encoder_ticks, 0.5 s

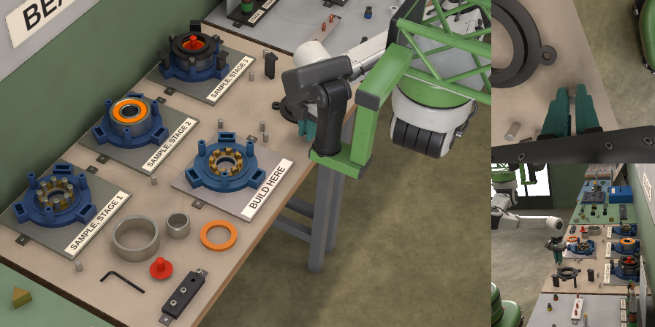R joints 87 91 -115 139 72 -73 -23, 647 -176 20, 0 0 -100, -98 22 0, 13. Torso joints 408. Base. Camera 91 1066 1364, 35 -59 -73, -86 -51 0
3037,3087,742,3625,2864,1217,1783,13,408,0,0,2048

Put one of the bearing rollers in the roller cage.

3011,3140,841,3647,2972,1190,1785,9,408,0,0,2048
